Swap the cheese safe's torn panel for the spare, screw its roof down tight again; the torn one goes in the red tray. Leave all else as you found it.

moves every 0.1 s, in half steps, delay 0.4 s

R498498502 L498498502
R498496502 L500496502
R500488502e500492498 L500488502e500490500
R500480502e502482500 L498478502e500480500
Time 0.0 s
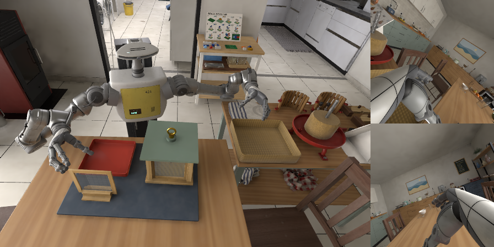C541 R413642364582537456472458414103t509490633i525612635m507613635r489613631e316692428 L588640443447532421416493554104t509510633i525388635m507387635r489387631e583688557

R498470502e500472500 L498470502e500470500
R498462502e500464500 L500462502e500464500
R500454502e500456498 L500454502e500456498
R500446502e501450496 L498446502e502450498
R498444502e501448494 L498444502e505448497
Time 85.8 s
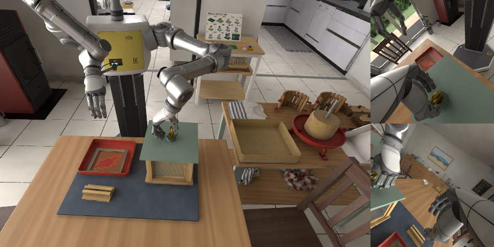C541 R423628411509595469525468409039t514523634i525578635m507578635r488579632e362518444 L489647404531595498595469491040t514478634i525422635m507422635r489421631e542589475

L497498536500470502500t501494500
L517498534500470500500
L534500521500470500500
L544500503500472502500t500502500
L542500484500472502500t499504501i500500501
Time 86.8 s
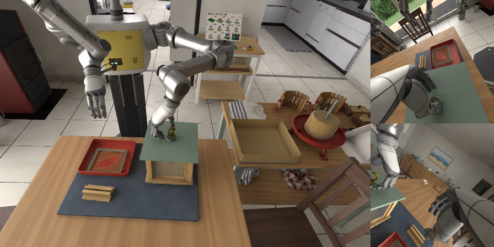C541 R423628411509595469525468409039t514523634i525578635m507578635r488579632e362518443 L488647408529595514586468539034t515472634i525422635m507422635r489421631e547587480

L463496492498472500500t501497499e481494482
L463498511498472500500t501495499e490496490
L474498527500472500500t501493499
R497496504498498500500 L490496539500472500500t501495499
R499498504 L512500539500472500500t500498500
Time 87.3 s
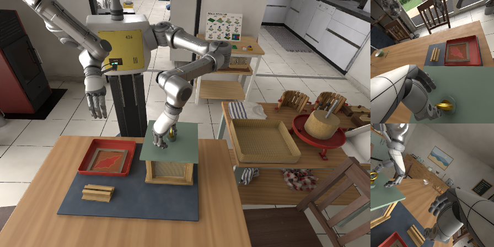C541 R423628411508595469525468409039t514523634i525578635m507578635r488579632e362518443 L488647398524595521572468561045t513483635i525422636m507422635r489421631e542587475

R502498502500500500500 L532500531500472500500t500501500
L543500517500472500500t499503501
L547500500500472500500t499505501
L543498480500472500500t499506501
L532498464500472500500t499506500
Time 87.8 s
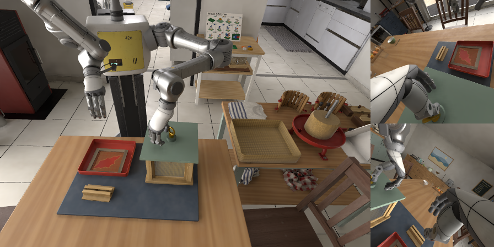C541 R422628411509595469526468409039t514523634i525578635m507578635r488579632e361518444 L484647403518595527554468578035t515473633i525422636m507422635r489421631e545585478

L515500458500472498500
L494498458500472498500
L477498471498472500500
L466496487498472500500t501495500
L464496507500472500500t501493500
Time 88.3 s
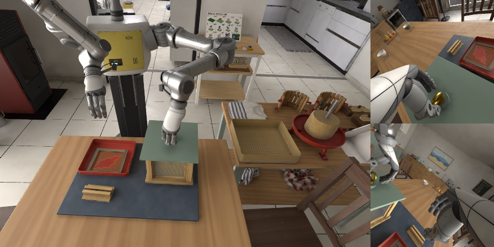C541 R423628411509595469526468409039t514523634i525578635m507578635r488579632e361518444 L494647401510595531532468589042t514479634i525422636m507422635r489421631e548585481

L466496524500472500500t501493500
L482498537498472498500e507490507
R497498504 L503498546498472498500
R501500504498496500500 L524500542500472500500t499503501
R505502503498490498500 L541500531502472500500t499506501
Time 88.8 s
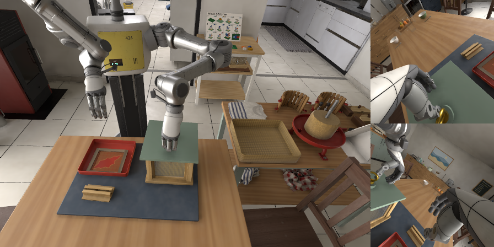C541 R423628411509595469526468409039t514523634i525578635m507578635r488579632e361518444 L490647395502594533507467594040t514478634i525422636m507422635r489421631e543586476

R508502502498490498500 L537500518502478500500t499506501
L519498508500490500500t499506500
hold
Lt500501500
R498500502
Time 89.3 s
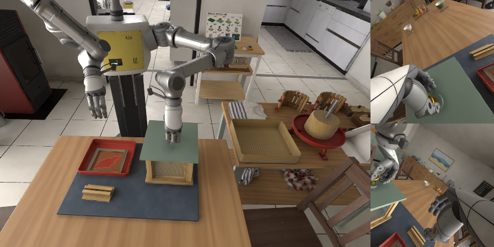C541 R423628411511594469529467410039t514523634i525578635m507578635r488579632e360519443 L492647404494595532482468593035t515473634i525422636m507422635r489421631e548584481

R504502501498492498500 L509498496500494500500t500499500
R513508499495478493500 L527498487500482500500
R521512498494468491500e451546461 L532498476500474500500t501497499
R523516497492464490500e428568452 L521498466500472500500
R523516497492462490500e416580454 L504498462500472500500t501495499
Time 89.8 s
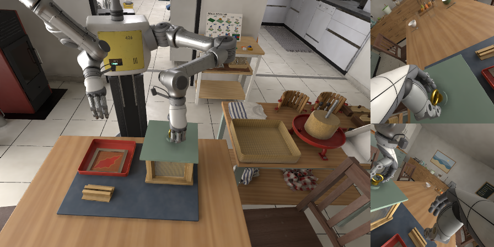C541 R424628411512594469530467411039t514523634i525578635m507578635r488579632e360520442 L494647405492595531478468592042t514480634i525422636m507422635r489421631e549584483

R523516497492462488500e414584460 L484498468500472498500t501494500
R525514497492460488500e413590466 L471496484500472498500t501493500
R525514499492460488500e394622468 L463498502498472500500t501495500
R523514499492462488500e387648473 L465498521498472500500
R522512494492462488500e405642484 L474498537500472500500t500501500
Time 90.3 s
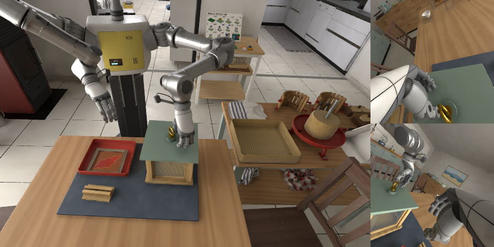C541 R430632410526591469551460424039t514523634i525578635m507578635r488579632e347532434 L500647398485594529458467585044t513481634i525422636m507422635r489421631e547584480

R524512495493460486500e432620494 L492498547500472500500t499504500
R526512495493460486500e456598497 L514500552500472500500t499506501
R527512495492462488500e476578495 L532500541502472500500t499507501
R529514496492462488500e496562491 L543500527502472500500t499507501
R529516496494462489500e509548488 L535498518497478493500t499505500
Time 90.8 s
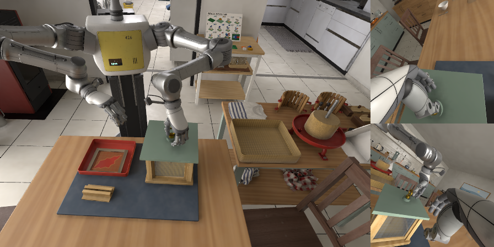C541 R439636409545586477571449452039t514523634i525578635m507578635r488579632e323562427 L492647400478595523436468569033t515470633i525422636m507422635r489421631e544584477

R527516495494462489500 L507496514489490483500
R534522495494466489500 L478496510485498474500t500498500i500505500m500503501r500504500
R542538496496474491500 L457500499483500472500t500499500i500506500m500504501r500505500
R547548498497484495500e561544470 L458506493483502474500t500499500i500507500m500505500r500505500
R547552498e561540474 L474512497484502478500i500507500m500506500r500505500
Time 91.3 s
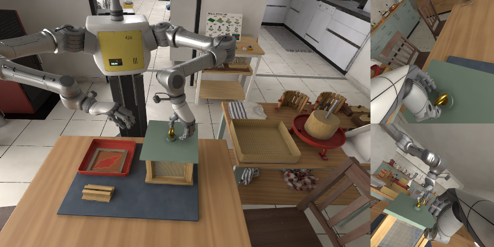C541 R447640408559580490578440482039t514523634i525578635m507578635r488579632e318580425 L499647407476596515420472553043t513481634i525422636m507422635r489421631e549583482

R545548499e549542480 L491512504491500486500i500507500m500506500r500505500
R538544504e540542486 L499506506i500507500m500506500r500505500
R526536503e531532490 L501500504498500498500i500502500m500506500r500505500
R510526502e519524496 Li500501499m500506500r500505500
R500516502e509512498 Lm500506500r500505500
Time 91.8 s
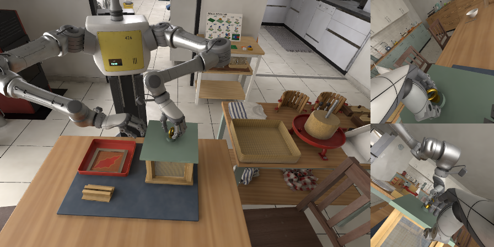C541 R459652407564577498577436497039t514523634i525578635m507578635r488579632e330590419 L492649406498600501417498556033t514479634i525431636m507429636r489428631e542584475

Lt501495500i499505499m500501499r500507500
Rm500499501 Lt501488498i499509498m499503497r500506500
R502504502m500498501 Lt502481496i498513496m499505496
Rm500497501 Lt501481495i498515495m500507497
Ri500499500 Lt500487496
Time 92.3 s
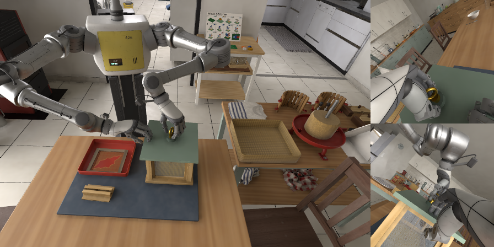C541 R463659407565576498576435497040t514523634i525579635m507580635r488579632e336597417 L493649407500600500417501555029t514479634i525433636m507435637r489436632e542584475

Rm499497500 Lt500486496i497516495m500508498r500503500
Rm499496500 Lt500486496
Ri500499500 Lt500486496
Lt500486496
Rm500496500 Lt500485496
L495500503502522502500t500485496
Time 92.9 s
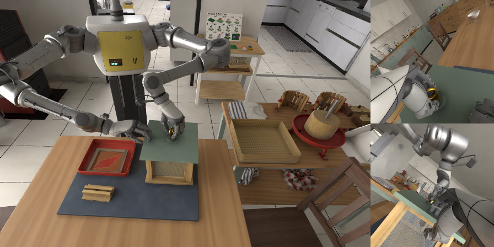C541 R463659407565576498576435497040t514523634i525579635m507580635r488579632e336598417 L493649406500600500417501555015t516467633i525436636m507436635r489443632e542585475

Rm500495500 L495500503502562502500t500485496e535494538
L497500504500590500500t500486496
L497500505500600500500t500486495e557494569
L499500506500602502500t500485495
Rm500495500 L499500504500602502500t500486496e542486564
L499500504500602502500t500486496
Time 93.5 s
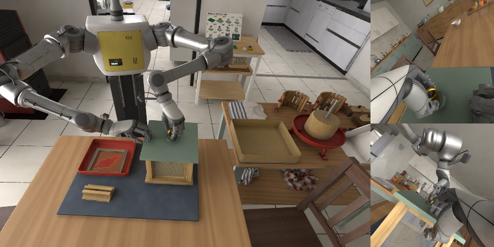C541 R463659407565576498576435497040t514523634i525578635m507580636r488579632e336598417 L493649406500600500436500577015t516467633i525436636m506437635r489444632e545584479

Rm499494499 L499500504502602502500t500486496
L499500504502596502500t500485495e494442507
L502500502499584504500t500485495
L504500501498574502500t500485495m500506497
L502500500500576500500t500485495e494540478
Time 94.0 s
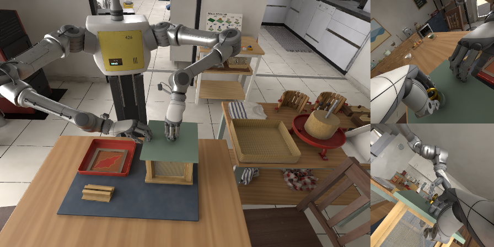C541 R463659407565576498576435497040t514523634i525578635m507580636r488579632e336598417 L492649407501600501524499597015t516468633i525436636m506437635r489444632e557580495

Rm500493498 L502500500500584500500t500485495
Rm500492498 L502498500502586502500t500485496
L502498502502574502500t500485496
Rm500492498 L500498500500566502500t500485496
Rm500491498 L500498500500562500500t500485496
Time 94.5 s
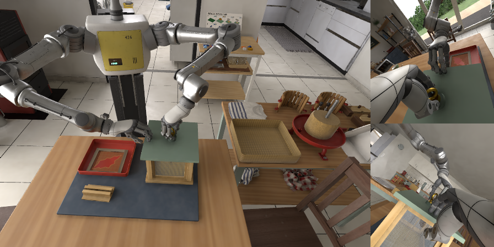C541 R463659408565576498576435497040t514523634i525579635m506581636r488579632e336598417 L492649407501600500584499554015t516468633i525436636m507438635r489444632e555574493

L502498500500562500500t500484496
L500498500500562500500t500484496e454516448
Rm500491498 L500498500500562498500t500485495
L500498500500562498500t500484495
Rm500491498 L500498500500548500500t500485495
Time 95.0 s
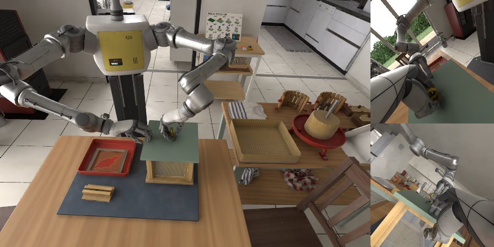C541 R463659407565576498576435497040t514523634i525578635m506580636r488579632e336598417 L492649407500600500600500492015t516468633i524436636m507438635r489444632e549586483

Rm500490498 L500498500500524500500t500484495m500504498
Lt500484495m500503499
Ri499500501 Lt499484495
Lt499484495
Ri500500499 Lt499485495
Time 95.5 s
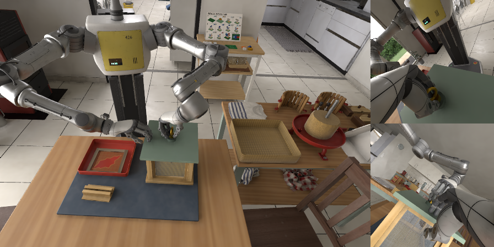C541 R463659407565576498576435497040t514523634i525578635m507580635r488579632e336598417 L492649407500600500584500446015t516468633i524436636m506439634r489444632e539589472

Ri501500499 Lt499485495
Lt499485495
Lt499484495
Rm500490497 Lt499484495
Lt499484495
Lt499484495
Lt499485495
L502500502t499485495
Rm499491498 Lt499485495
Lt499485495
Lt499485496
Lt499485496
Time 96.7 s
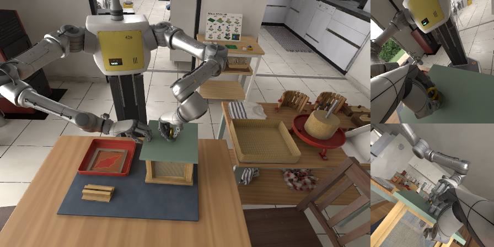C541 R463659407565576498576435497039t514523634i525579635m507579635r488579632e336598417 L492649407500600500584500445015t516468633i525436636m506439635r489444632e538589471

Lt499488497i499512496m500502499
Lt500496499i500504499m500501500
Rm500490498 L502500502t500500499i500499500m500499500
Lt500501500i499499500r500499500
Lt500501500i499499500m500499500r500498500
Lt500501500i499499500m500499500r500498500
Lt500503500i500497500m500497500r500496500
Lt499506501i500492499m500490500r500492500
Lt499507501i500489499m500487500r500491499
Lt499504501i500493499r500491500
Lm500496500r500489500
Lt500499500i500501500
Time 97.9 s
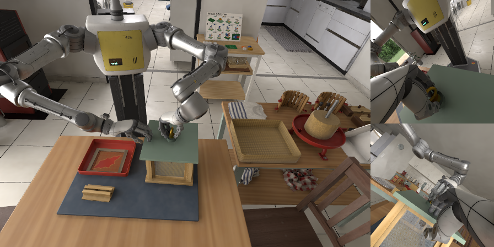C541 R463659407565576498576435497040t514523634i525579635m507579635r488579632e336598417 L493649407500600500583500445022t515472633i524432637m506435635r489440631e538589471

Lt500498500r500495500
Lt500497500
L500496502t500501500i500497500m500498500r500496500
L500480502t499505500i500493500m500494500r500493500
R496504501t500498500i500502500m500492498r500502500 L500458502t499509500i500491500m500491500r500491500e493476493
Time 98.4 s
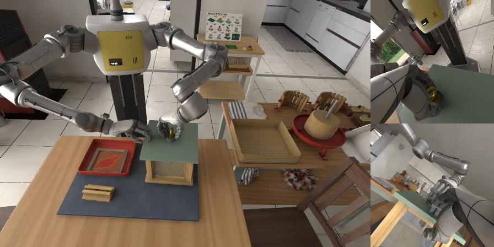C541 R463659407565576498576435497039t514523634i525579635m507579635r488579632e336598417 L493649407500600500583500445037t514476634i524424636m506424635r489425631e538589471

R487492503t499495499i500505500m500496498r500505500 L503430505496500499500t498510500i500490500m500490500r500490500e500458500
R476474505t499492500i500508500m499501499r500508500 L508410510490500498500t498511500i500490500m500490500r500490500e513450517
R460452506t498490500i500510500m499507500r500510500 L518412520478500497500t499508500i500492500m500492500r500492500
R447436507t498490500i500510500m500516501r500510500e460434514 L527428528470500496500t499505500
R435428509m501514501e448420524 L527448528470500496500
R425430507500500500500e444416531 L522462521474500497500
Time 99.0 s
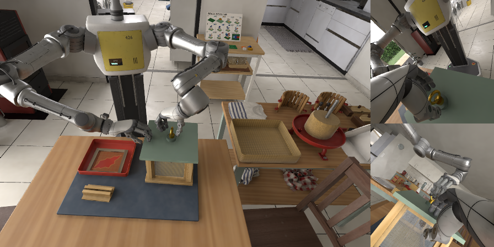C541 R462658407565576498576435497042t514521634i525581635m507577634r488582632e335597417 L493641407500600499583499445053t513483634i524415636m506414635r489414631e539584472

R432440502e450426533 L514474513482500498500
R444450503m500501500e466442528 L507486507490500500500
R463466502e482458519 L504494503
R477480501
R489490502
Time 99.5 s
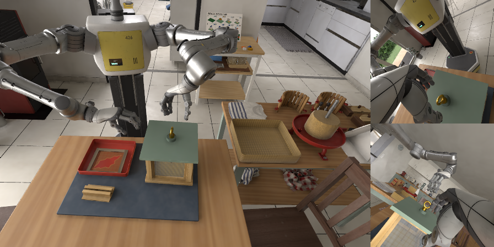C541 R447643409564577497577436497068t512508634i525593635m507593635r488594632e322580423 L499624411504597475583483447069t512492634i525407636m506407635r489406631e550574486

hold
hold
R499500504
hold
hold
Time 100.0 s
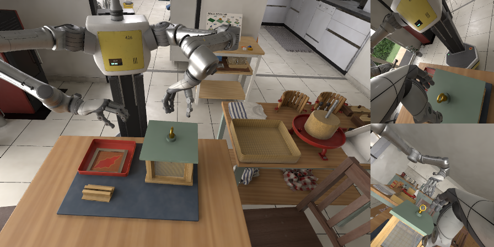C541 R438635408564576497576436497069t512508634i525594635m507594635r488594632e315570428 L500622411504596471583481448069t512492634i525407636m506407635r489406631e552573489

R502500502
hold
hold
hold
hold
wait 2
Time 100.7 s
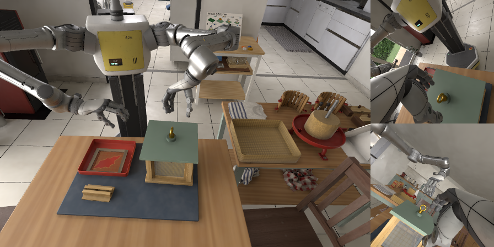C541 R438635409564577497576436497069t512508634i525594635m507594635r488594632e315570428 L500622412504596471583481448069t512492634i525407636m506407635r489406631e552573489

hold
hold
hold
hold
hold
